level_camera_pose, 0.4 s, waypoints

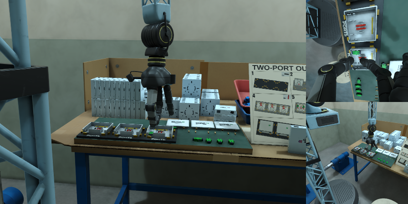R 10 254 895, -1 99 -13, 26 13 96, 16, tips 0 -21 176, 30 125 157, 0 18 178, -30 124 158. Base. Camera 339, 0 21 98, 100 -1 0
R503563474499599487526513596016t500500500i500500500m500500500r500500500 B500500500

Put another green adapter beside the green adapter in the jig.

R514563471499600492566507575016r500502499
